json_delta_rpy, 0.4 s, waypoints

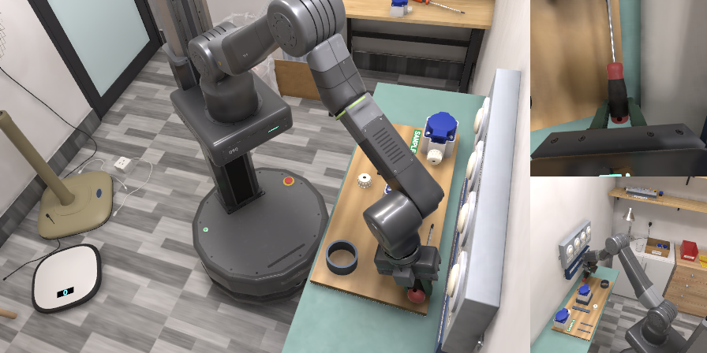R 746 47 858, 26 17 -95, 76 58 31, 31. Base. Camera 1000 -320 1750, -60 23 -77, 52 84 -15

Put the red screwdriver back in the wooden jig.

{"arm": {"position": {"x": 3.1, "y": 6.9, "z": -17.9}, "rotation": {"roll": 0.5, "pitch": 0.2, "yaw": -0.5}, "grip": 0.00}, "base": {"forward": -0.1, "left": 0.0, "turn_left": 0.0}}
